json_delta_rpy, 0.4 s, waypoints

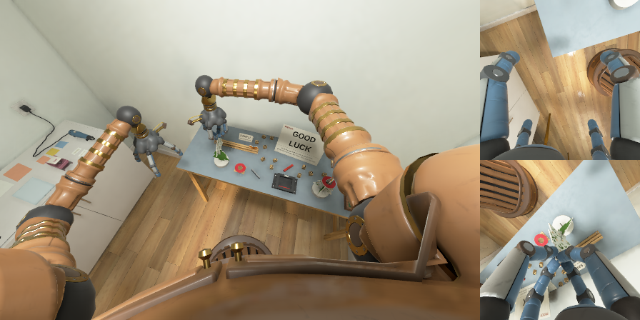R 704 0 267, -6 -4 -100, 90 -43 -4, 14, tips 0 -18 176, 7 -1 170, 0 15 175, -12 0 172. L 661 324 214, 0 0 -100, 0 -100 0, 195, tips 0 110 179, 110 0 179, 0 -110 179, -110 0 179. Camera 107 -11 937, 52 -10 -84, -19 -98 0

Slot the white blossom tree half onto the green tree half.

{"right": {"position": {"x": 0.5, "y": 0.7, "z": -10.5}, "grip": 0.00, "thumb": {"thumb_x": 0.0, "thumb_y": 7.3, "thumb_z": -4.5}, "index": {"index_x": -3.9, "index_y": 0.2, "index_z": -2.6}, "middle": {"middle_x": -0.1, "middle_y": -10.1, "middle_z": -5.3}, "ring": {"ring_x": 4.4, "ring_y": -0.9, "ring_z": -2.6}}, "left": {"position": {"x": -0.1, "y": 0.0, "z": 0.0}, "rotation": {"roll": 0.1, "pitch": -0.1, "yaw": 0.0}}}
